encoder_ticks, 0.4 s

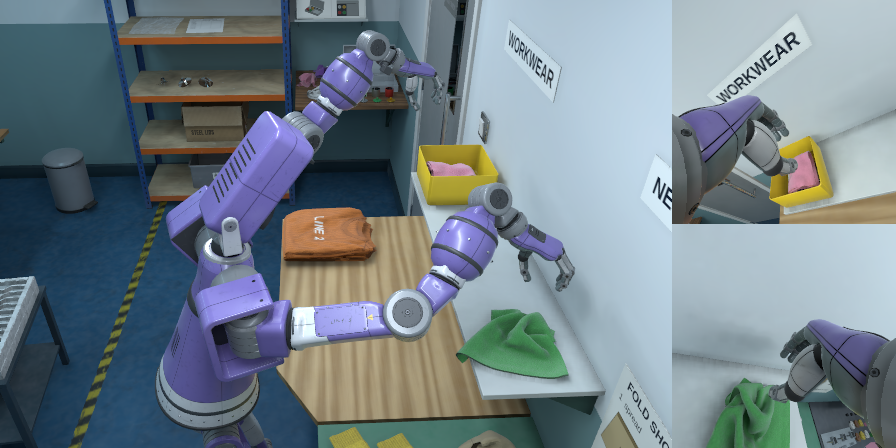R joints 103 26 -53 61 28 -102 53, 628 -291 1341, 14 -11 -98, 73 -66 18, 50, tips 15 14 124, 21 79 125, 4 79 125, -13 80 122. L joints 130 13 -24 18 33 -86 -11, 616 258 1529, 27 -2 -96, -95 13 -27, 39, tips 15 -19 124, 21 -74 126, 4 -74 126, -12 -75 122. Torso joints 537. Base. Camera -138 -1058 2141, 29 78 -56, 94 -35 1
3221,2348,1440,2742,2362,886,2653,50,15,14,124,21,79,125,4,79,125,-13,80,122,3522,2197,1771,2256,2424,1070,1925,39,15,-19,124,21,-74,126,4,-74,126,-12,-75,122,537,0,0,2048

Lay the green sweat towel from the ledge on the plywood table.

3216,2359,1455,2651,2363,887,2648,50,15,14,124,21,79,125,4,79,125,-13,80,122,3522,2197,1771,2256,2424,1070,1924,40,15,-19,124,21,-74,126,4,-74,126,-12,-75,122,537,0,0,2048
